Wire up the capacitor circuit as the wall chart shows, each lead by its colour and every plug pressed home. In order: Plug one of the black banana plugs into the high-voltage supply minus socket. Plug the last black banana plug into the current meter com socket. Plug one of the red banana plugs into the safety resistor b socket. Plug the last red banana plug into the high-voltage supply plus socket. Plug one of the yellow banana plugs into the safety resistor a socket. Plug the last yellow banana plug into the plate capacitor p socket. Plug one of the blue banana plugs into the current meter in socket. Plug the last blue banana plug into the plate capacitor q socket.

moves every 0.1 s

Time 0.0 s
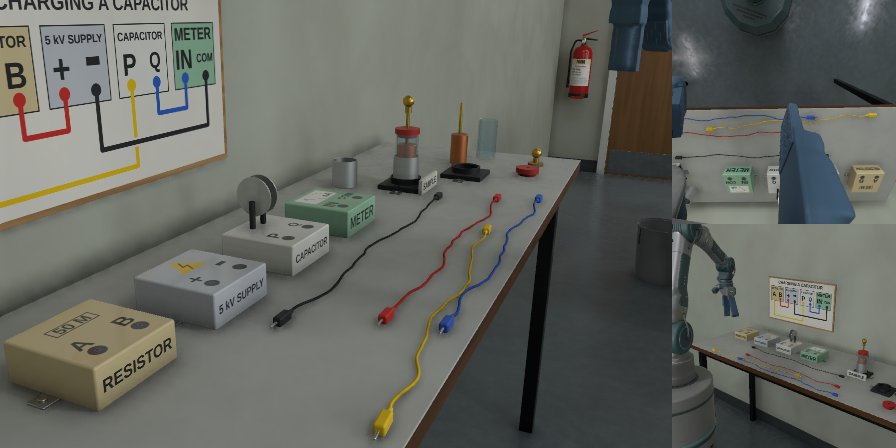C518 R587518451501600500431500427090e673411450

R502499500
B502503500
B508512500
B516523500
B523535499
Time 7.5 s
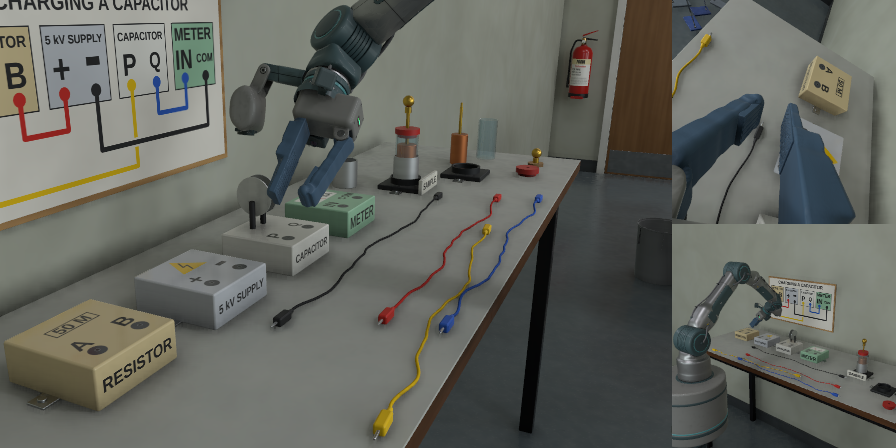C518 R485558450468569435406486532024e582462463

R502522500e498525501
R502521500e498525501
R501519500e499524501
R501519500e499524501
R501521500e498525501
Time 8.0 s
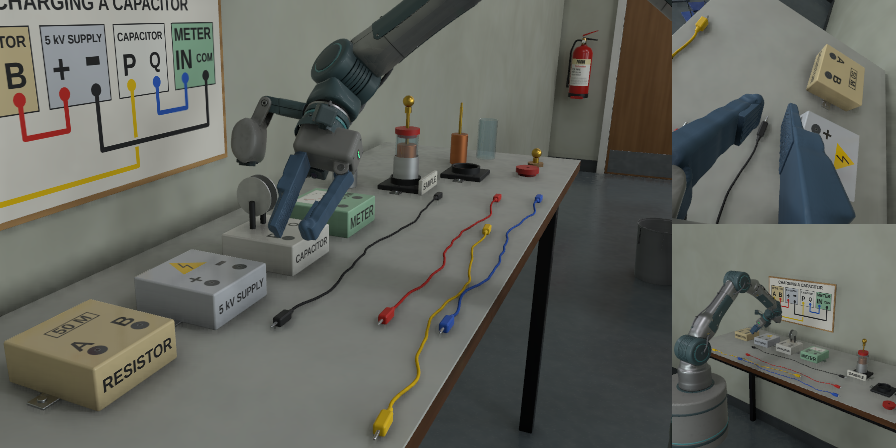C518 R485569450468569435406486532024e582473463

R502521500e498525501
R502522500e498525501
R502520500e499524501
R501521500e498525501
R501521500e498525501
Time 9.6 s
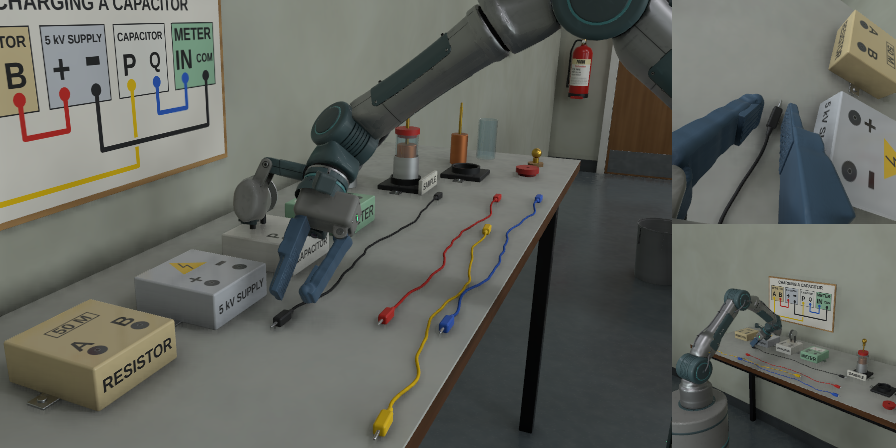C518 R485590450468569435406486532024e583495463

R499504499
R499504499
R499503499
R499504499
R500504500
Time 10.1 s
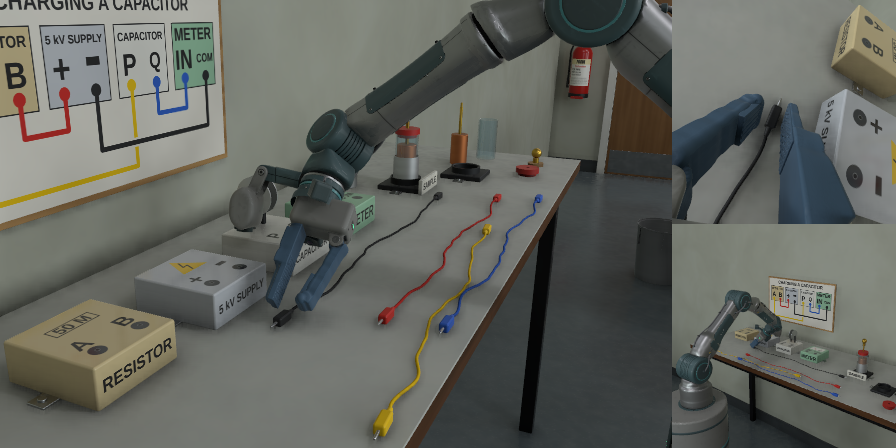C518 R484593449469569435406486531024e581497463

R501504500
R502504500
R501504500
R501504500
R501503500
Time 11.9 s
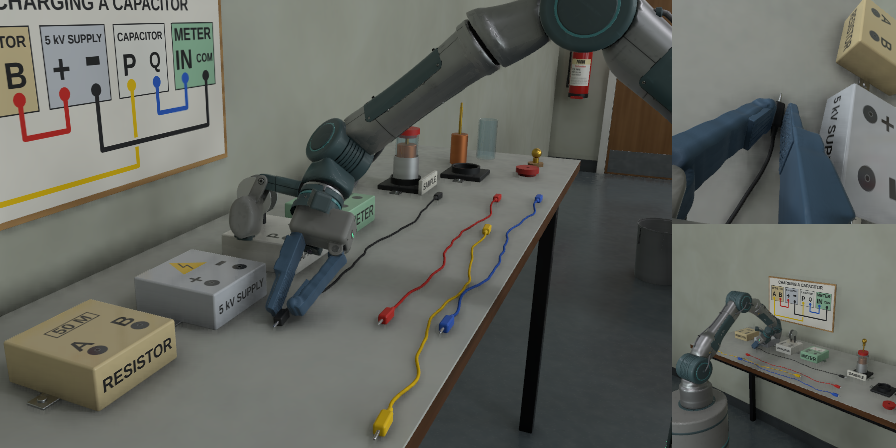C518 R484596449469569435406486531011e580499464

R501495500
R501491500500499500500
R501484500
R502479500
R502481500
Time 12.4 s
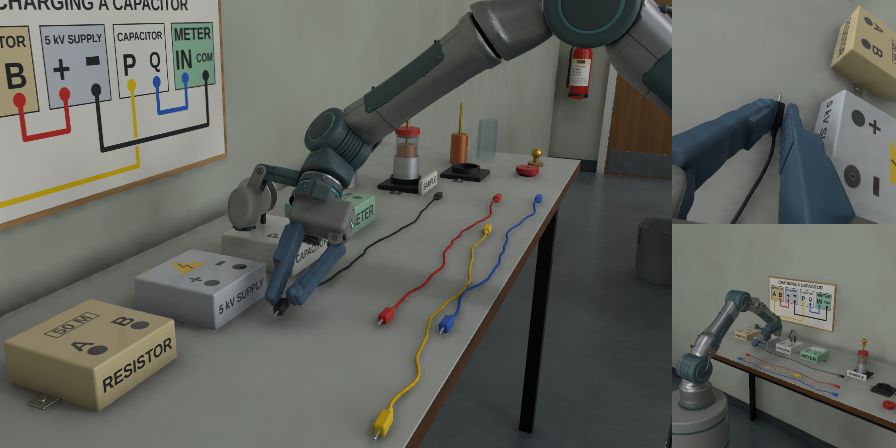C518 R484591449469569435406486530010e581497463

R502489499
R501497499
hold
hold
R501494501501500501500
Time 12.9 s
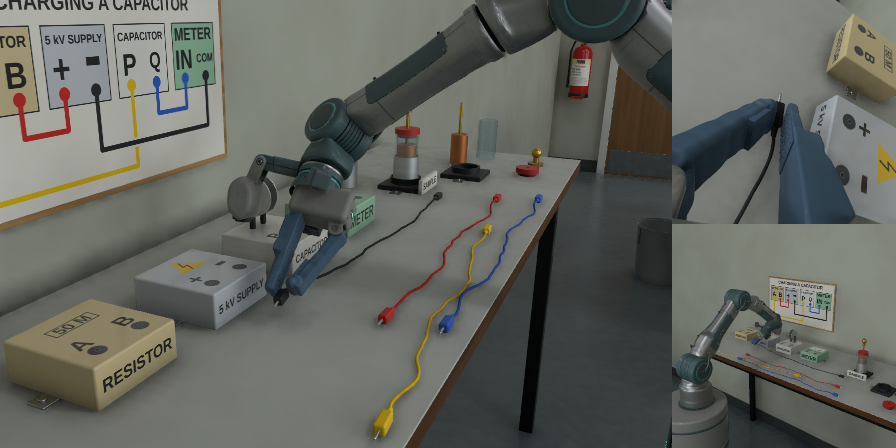C518 R484588449469569435406487530010e582496463

R501489501503498502500
R501483501506496503500
R501482502510494504500
R500482503513492505500
R499484503515491506500
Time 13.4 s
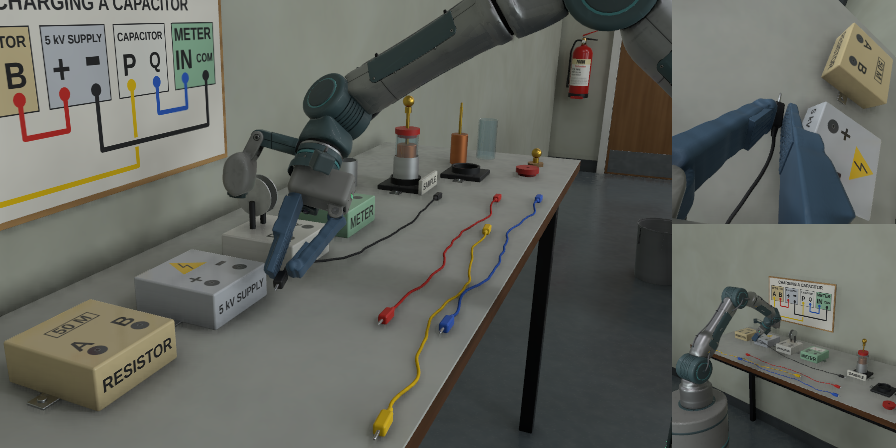C518 R484582450470575441405478520010e585492460

R499485504516490506500
R499486504516490506500
R498486505516490507500
R497486506516490507500
R497487505516490507500
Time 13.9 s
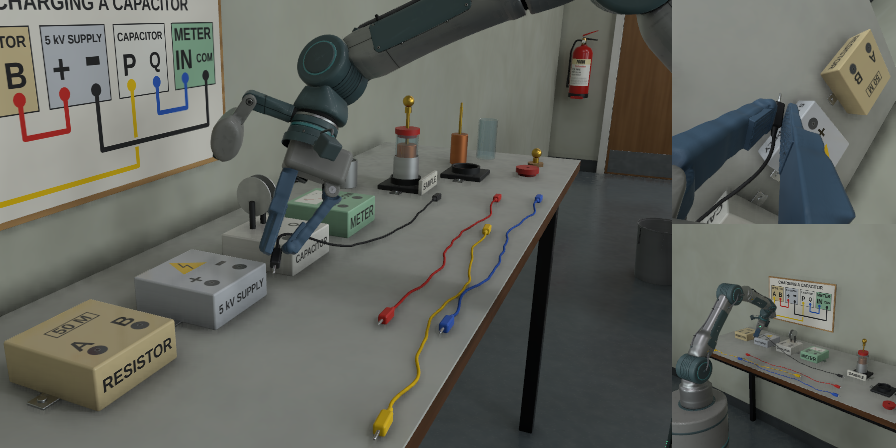C518 R482576452470586458406465496010e588488455

R497487506516490506500
R497487506516490506500
R496486506516490506500
R496486506516490507500
R495487507516491507500
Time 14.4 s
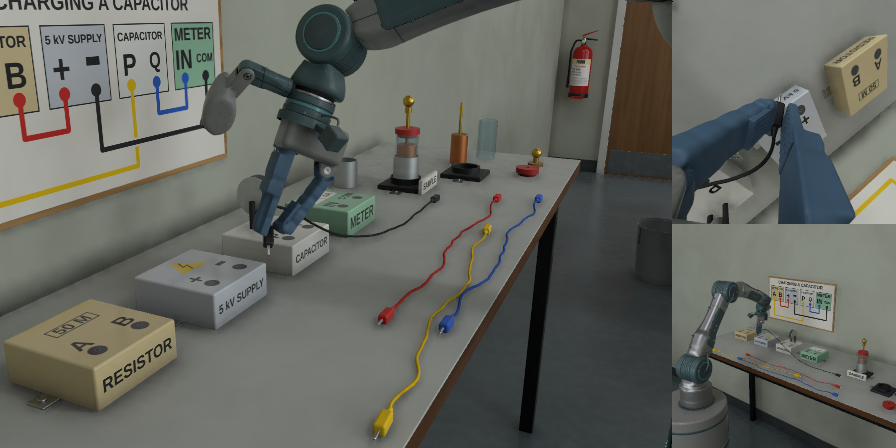C518 R480570455466591477414460469010e591484450

R495488508517491507500
R494488508517490506500
R494489508516490506500
R493489508516490507500
R493492509516490507500
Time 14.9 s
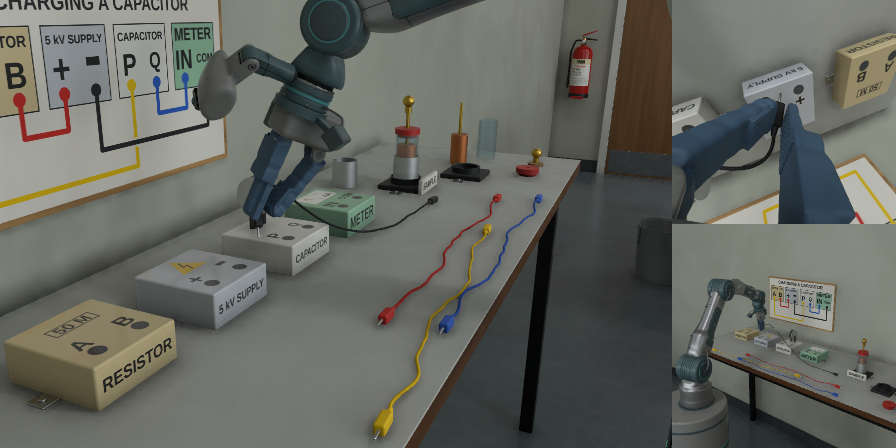C518 R476565459458591496426464444010e594482446

R493496509516490507500
R493502509516491507500
R494505508516491507500
R496507506516490507500
R497509504516490506500
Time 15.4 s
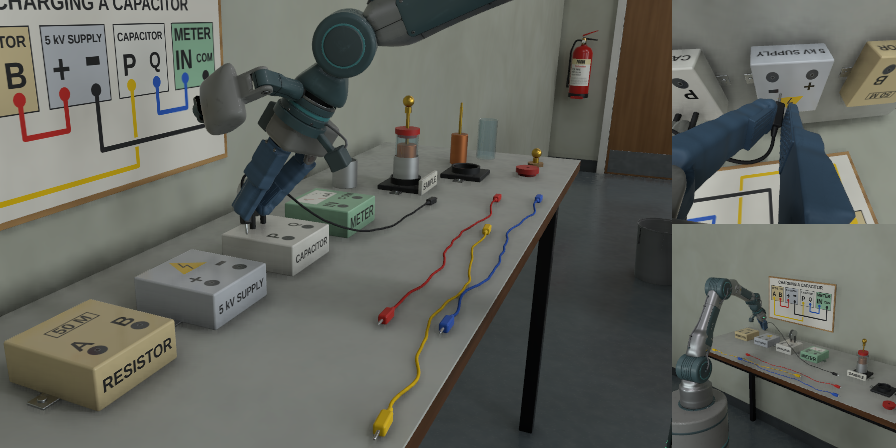C518 R472567464448584512441474424010e596480444

R499511503516490506500
R499511502516491506500
R500512501513492506500
R500512500509494505500
R500511500505496503500
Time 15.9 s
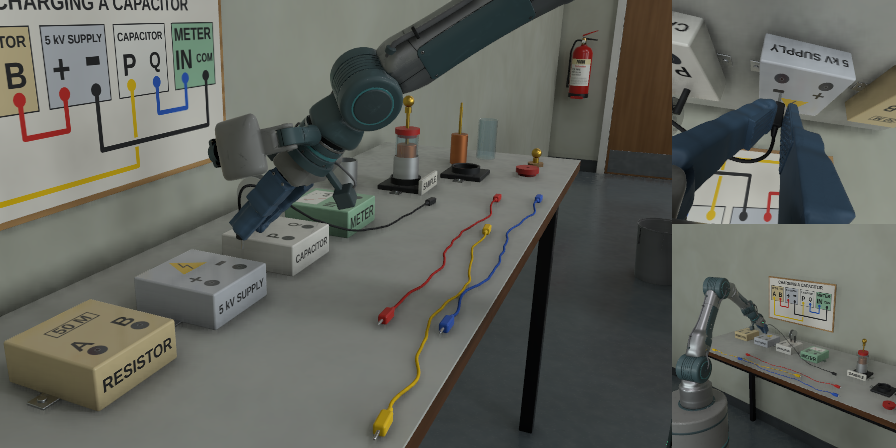C518 R471573464437575522455489411010e596480442

R501508500
R502503500501500500500
R502500500
hold
hold
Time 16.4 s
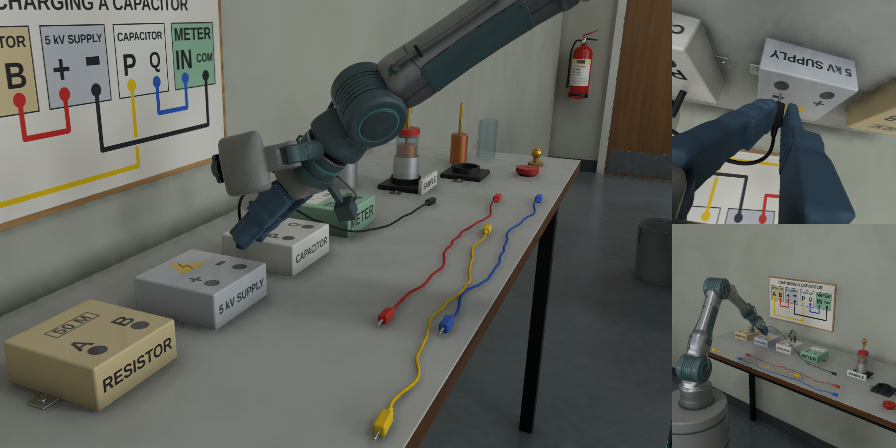C518 R471576464436574523456491410010e595481441

hold
R500499501
R498500502
R497502502
R499503501
R501504500
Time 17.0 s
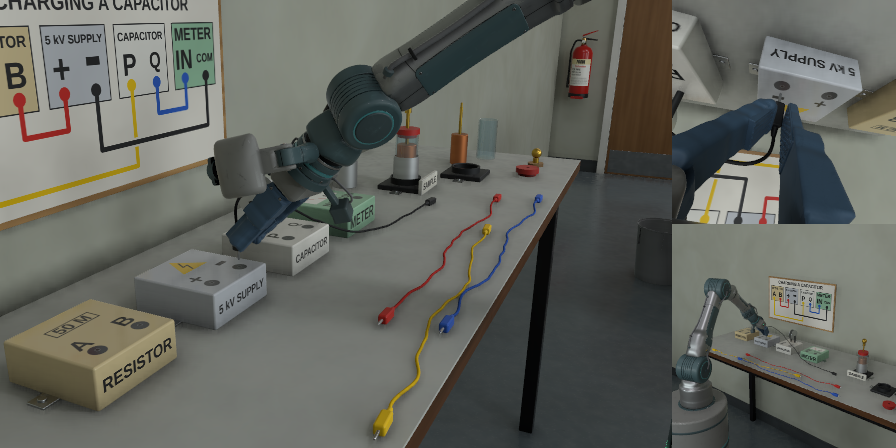C518 R470577465437574523456491411010e593482442

R502504500
R502504500
R501504500
R501504500
R501505500
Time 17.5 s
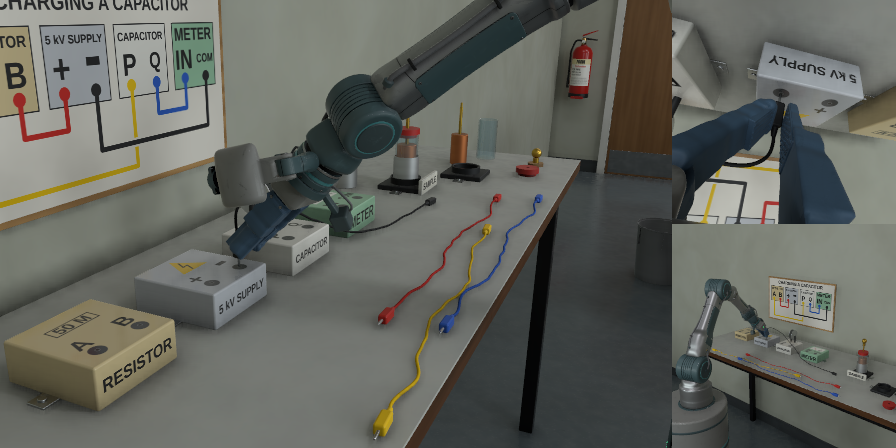C518 R470579465436574523456491411010e592482442

R502506500
R501508500
R501507500
R501507500
R502509500
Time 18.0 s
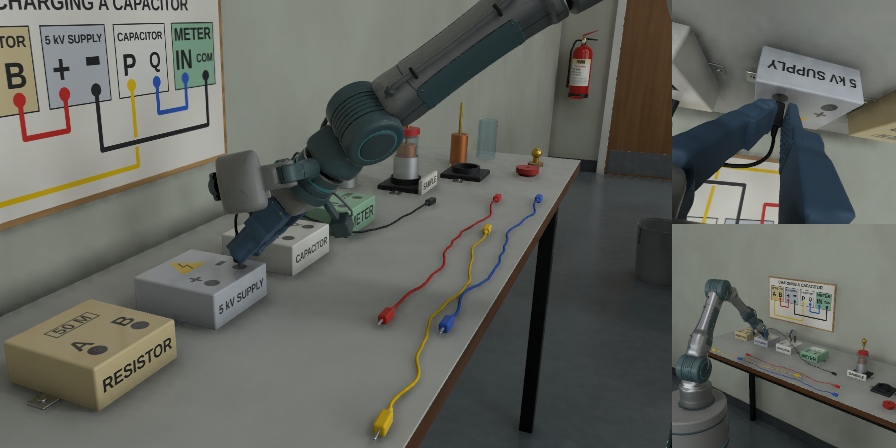C518 R470581465436573524456491410010e591483442

R501511501
R501512501
R501514501
R501514501
R501515501
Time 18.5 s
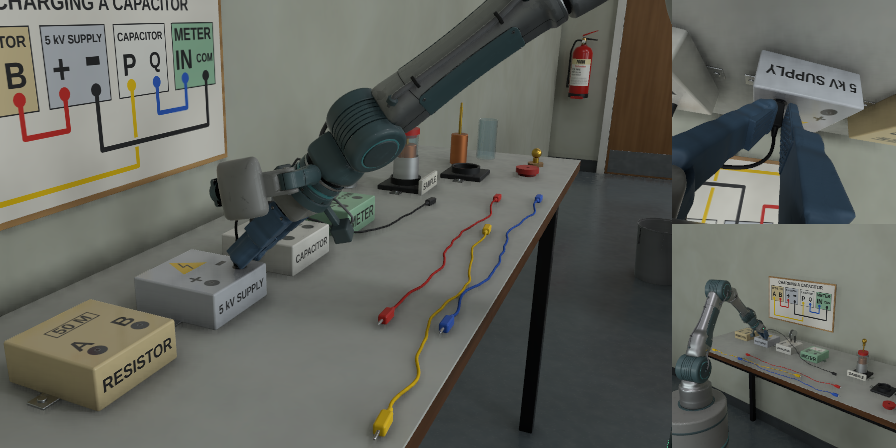C518 R470583465435572524457491410010e591484442

R501517501
R501499501499500499500
hold
hold
hold
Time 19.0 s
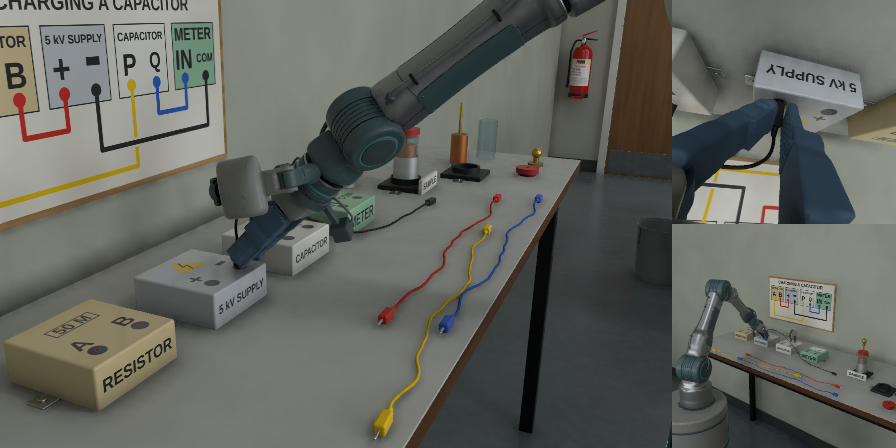C518 R470582465436573523457491410010e591483442

hold
hold
R501498501500500499500
R501497501
hold
hold
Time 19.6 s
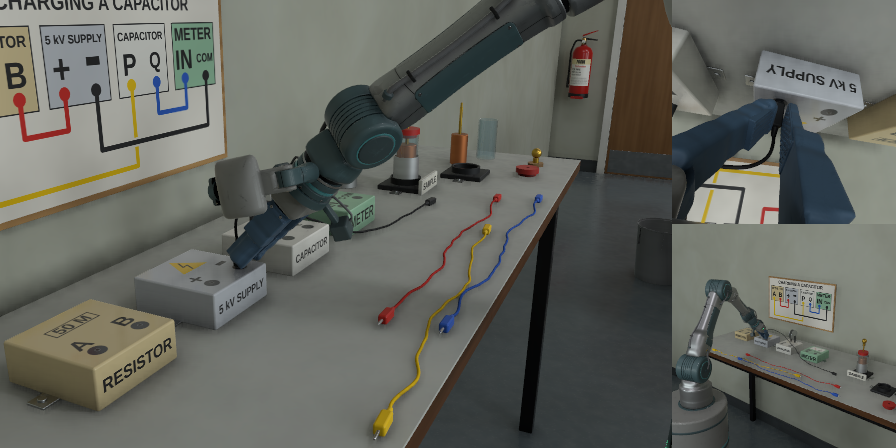C518 R470582465437574523457491410010e591483442

R501498501
R501500501500500501513
hold
hold
hold
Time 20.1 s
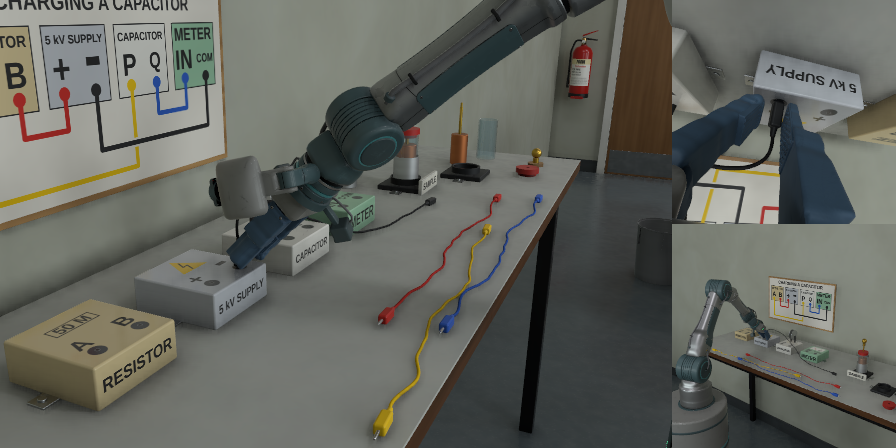C518 R470583465436573523457491410023e591483442

hold
hold
R502499501
R503498500
R504496498
R508490496
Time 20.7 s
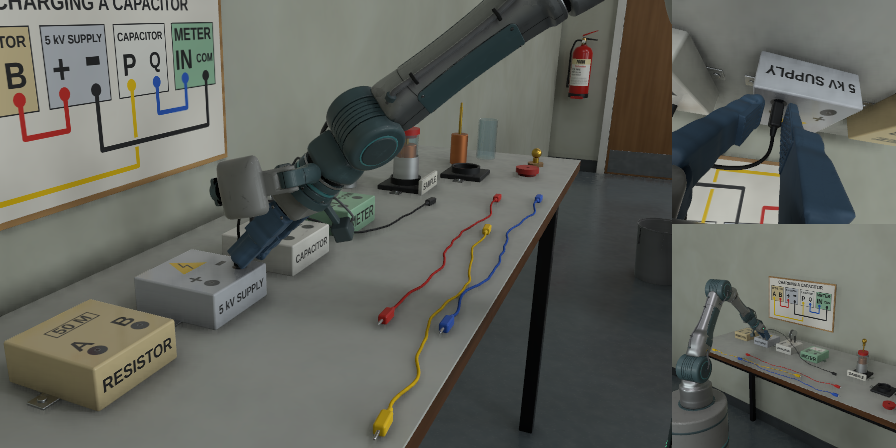C518 R470582464436573523457491410023e591483442

R513483494
R522477494501499498500
R530474497501498496500
R538475505502495493500
R542478513503493489500
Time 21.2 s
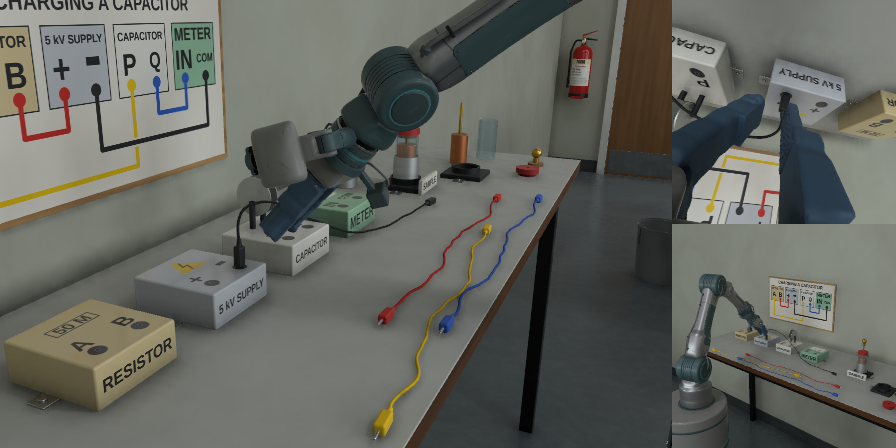C518 R484571464440577522460495408023e603475441

R544484522504490486500
R543489527504489483500
R541493533504488483500
R538495537505488482500
R537496540505488483500
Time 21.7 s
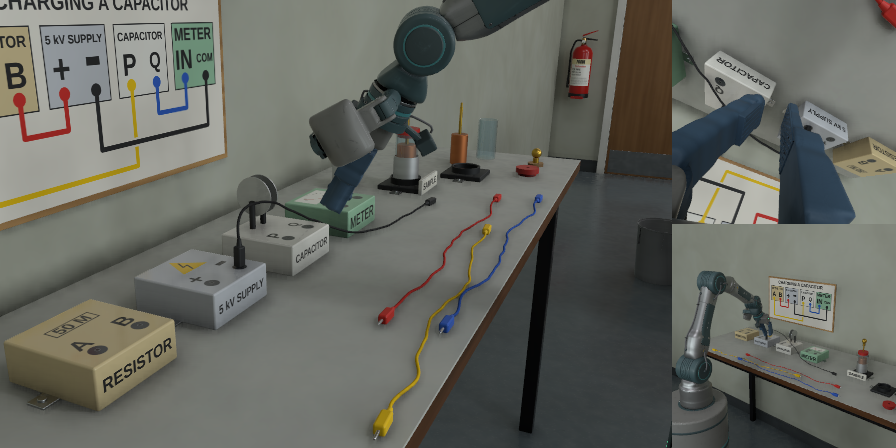C518 R503567479458589519480511403023e614470445

R535498542505489482500
R534500543505489482500
R532501544505489482500
R532501545505488483500
R531501546506488483500
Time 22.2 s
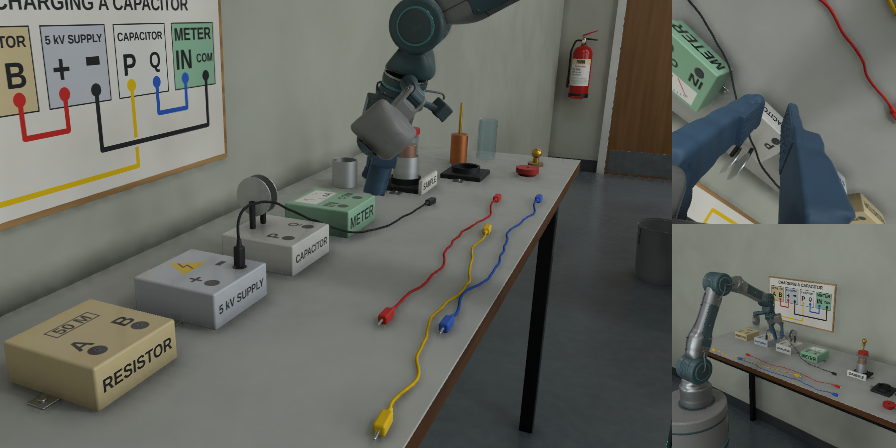C518 R519567500481596519505521402023e614471452

R530502547506489483500
R528503548506489482500
R528503549506489482500
R527503548506488483500
R526503548506489483500
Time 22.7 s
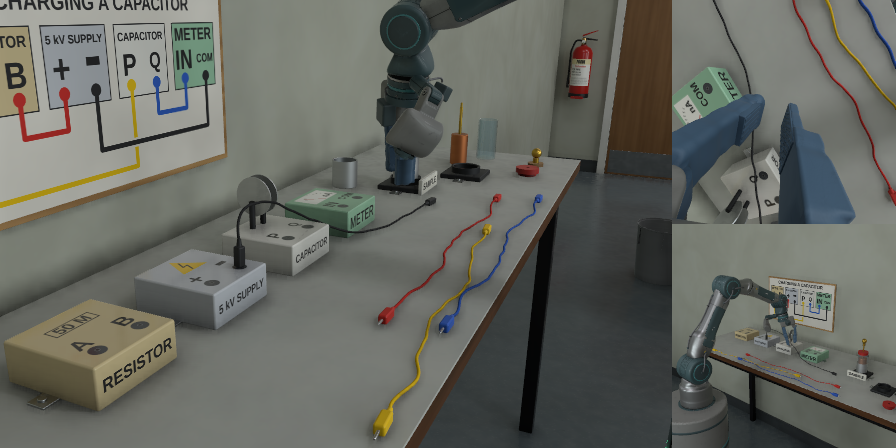C518 R532569523504596527531524408023e609476460

R525503549506489483500
R524505550506489482500
R524505550506488483500
R523505550506488483500
R522505550506488483500
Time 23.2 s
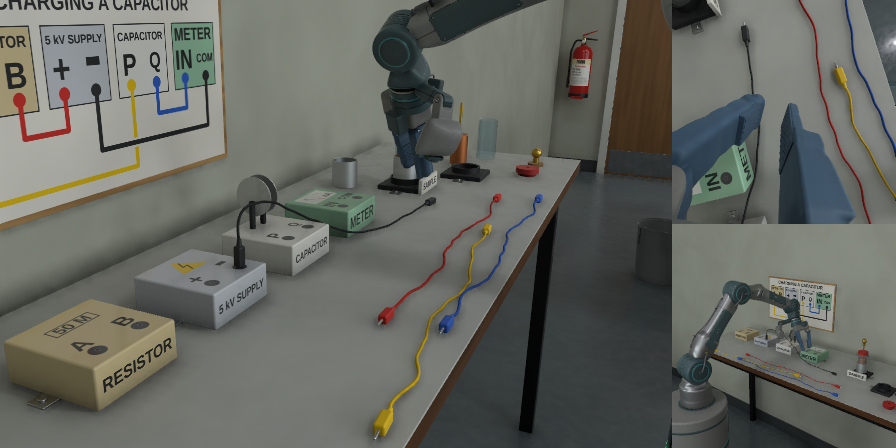C518 R544572548524590537555519419023e603482470

R520507550506489483500
R519508550506488483500
R518510550506488483500
R517512549506488483500
R515516548506488483500
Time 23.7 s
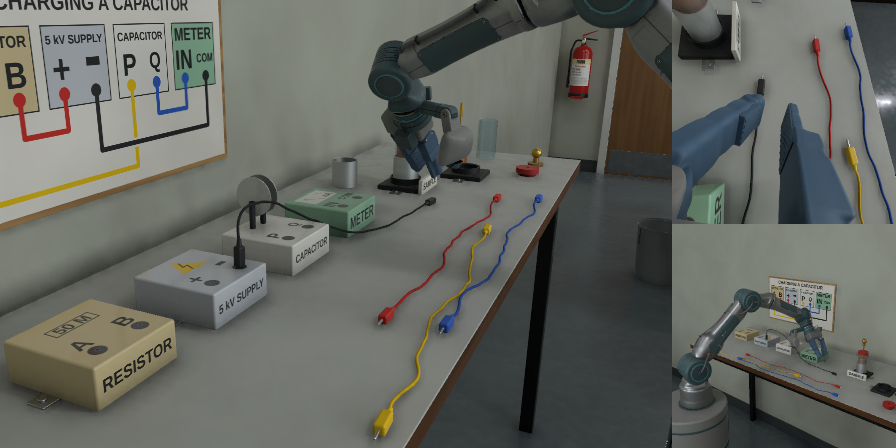C518 R552577572539577550574506433023e596492481

R513520544506488484500
R510523537506490486500
R506524528505492489500
R503519517503495493500
R502513508502497496500
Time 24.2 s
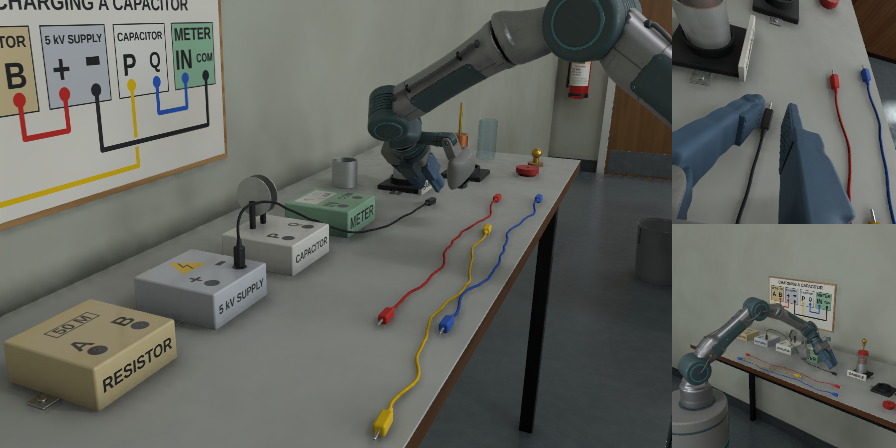C518 R556588587545566560583495444023e591504490

R501505502
R501502500
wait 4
R500499499
hold
hold
R500498499
hold
hold
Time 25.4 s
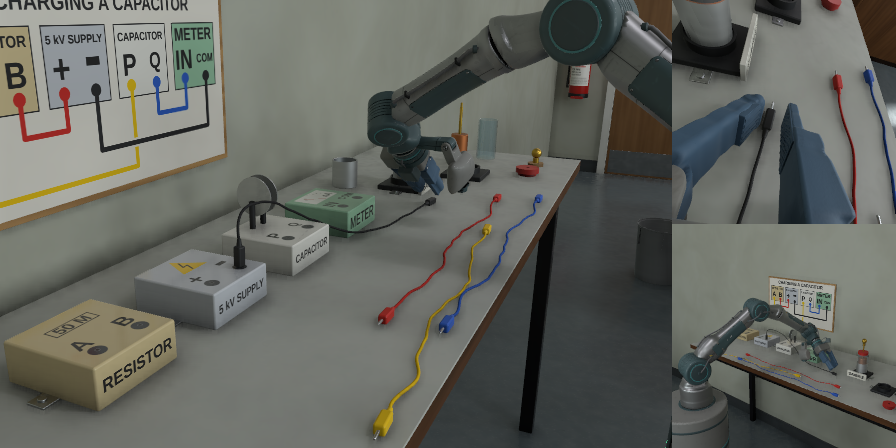C518 R555589587545565561583494444023e590505491

R501500500
R500501500500499500500
R500502501
R500502501501498500500
R500503501
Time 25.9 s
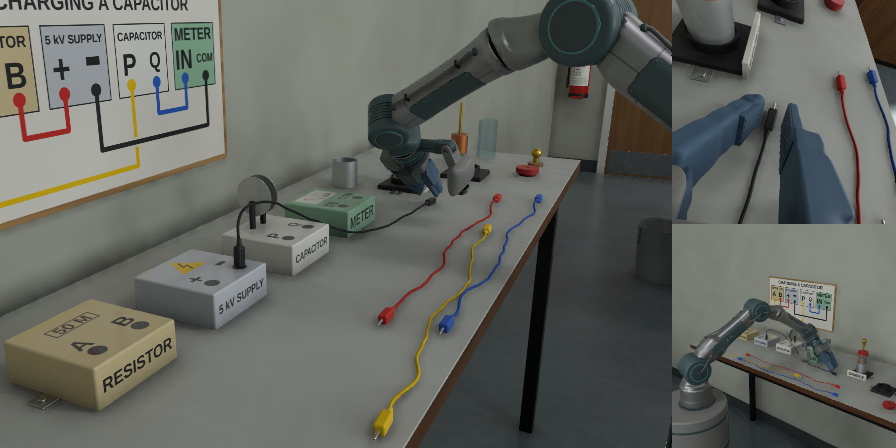C518 R555591588544564563584495446023e590505491

R499503501500498500500
R499504500
R500504500500499500500
R501505499
R501505499
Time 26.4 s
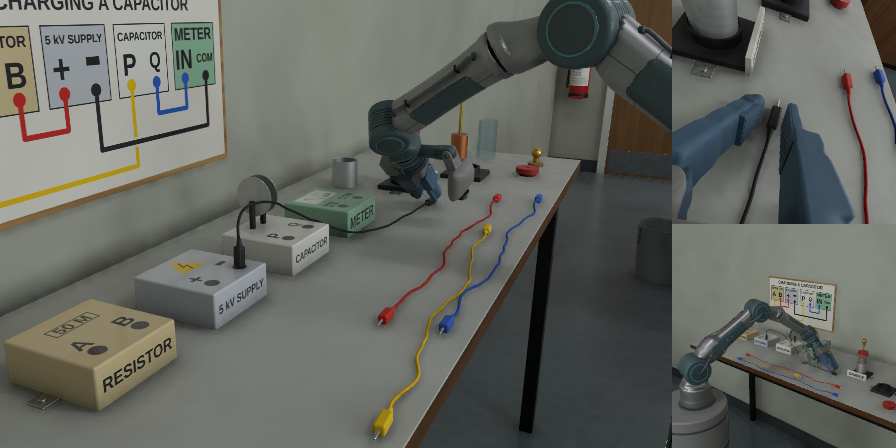C518 R555593588543564563585495447023e590506491

R501504499
R501503500
R501503500
R501503500
R500503499
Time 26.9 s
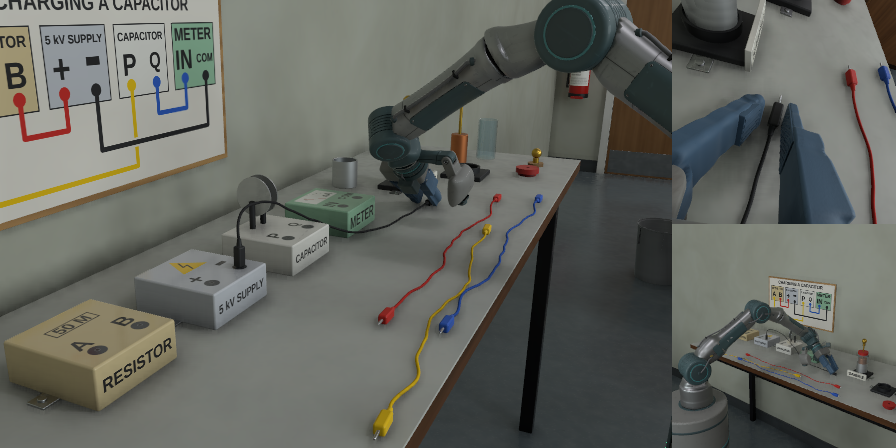C518 R555596588544564563585494447023e589507492

R500503499
R501499499
hold
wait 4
R500499499500500500477
hold
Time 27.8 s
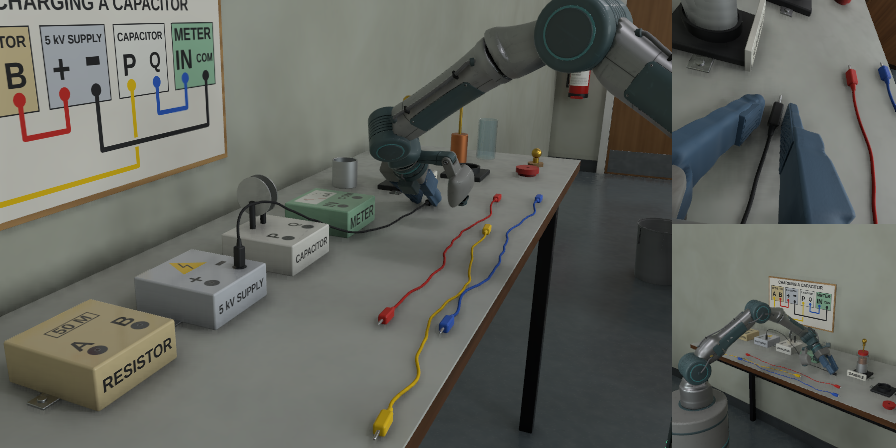C518 R555596588544564563585495447020e589507492

hold
hold
R501498499
R501495499
R501490499
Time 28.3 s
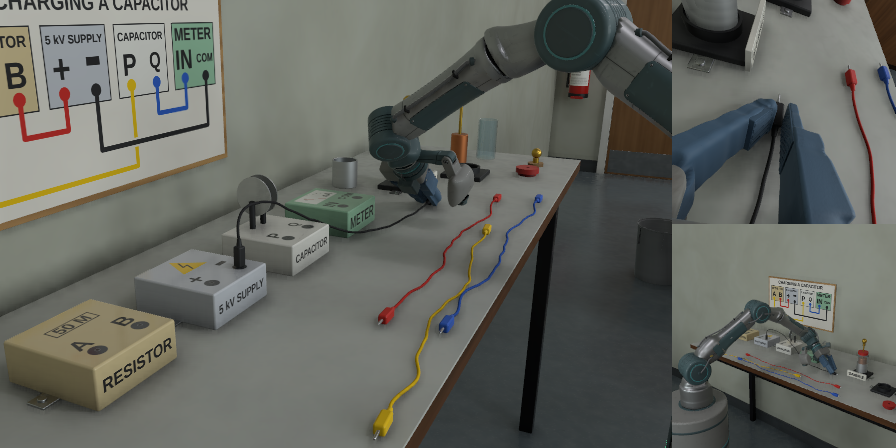C518 R555595588544564563585494447010e589507492

R501482499
R501478499
R501483499
R501491500
R501498500
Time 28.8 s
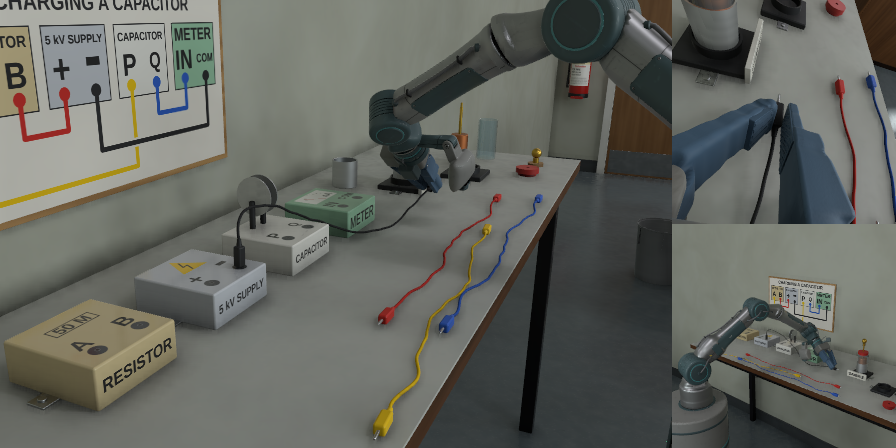C518 R555588588543564563585495447010e591504490

hold
hold
hold
R499494499500501502500
R497489499499502503500
R494483498498505507500
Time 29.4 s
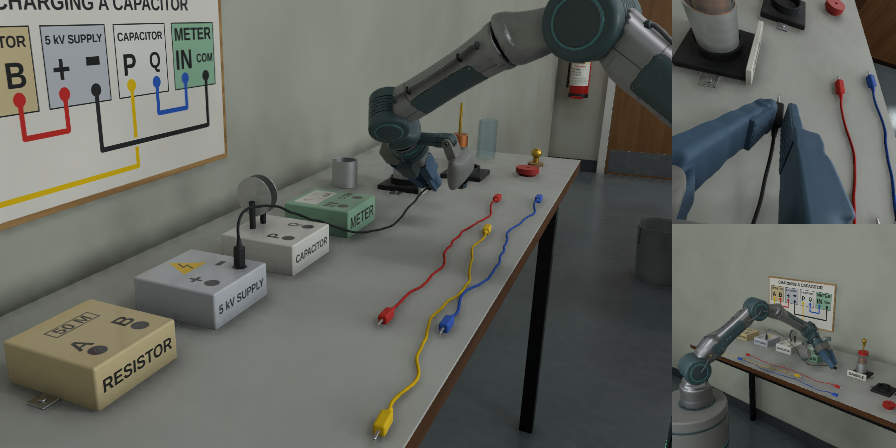C518 R554587588543565562584496446010e591504490

R491481497497507510500
R488481496496510513500
R487483494495512515500
R486485493494513516500
R485486492495512516500
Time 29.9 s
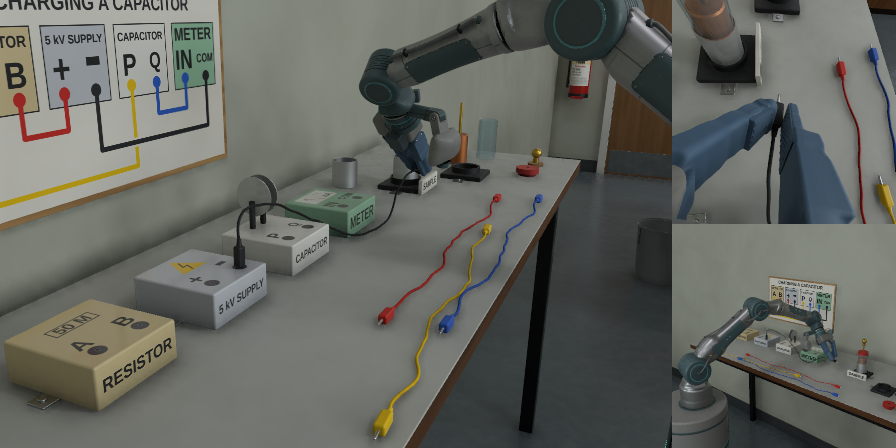C518 R548579586537578550573509432010e592503491

R485488491495512516500
R485488490495512516500
R485488489494512516500
R485488488494512516500
R485489487495513517500
